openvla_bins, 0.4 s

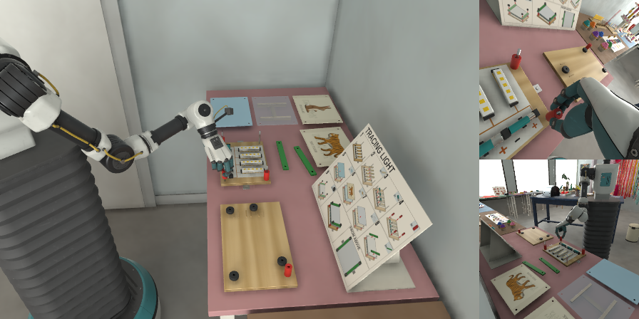R -53 39 1304, 4 76 65, 56 52 -65, 11, tips 14 32 125, 25 56 126, 7 58 125, -10 43 56, -22 42 51. Base. Camera 906, 1 -78 -62

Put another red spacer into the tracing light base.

128 136 135 128 128 128 0 128 128 128 128 128 128 128 128 128 128 128 128 128 128 128 128 128 128
